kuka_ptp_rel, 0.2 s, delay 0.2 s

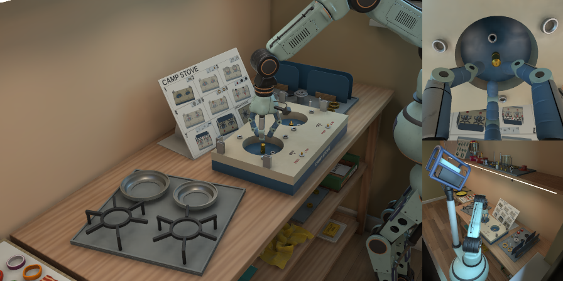R joints -46 47 77 -5 52 -2, 412 439 931, 0 0 -100, 63 78 0, 27, tips 0 -22 147, 19 11 147, -19 11 146. Torso joints 309. Base. Camera -267 1684 1714, 51 -71 -49, -82 -56 -4

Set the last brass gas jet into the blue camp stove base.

PTP_REL {A1 3.13, A2 -4.27, A3 3.37, A4 0.35, A5 0.52, A6 -7.09}
GRIP(27.8)
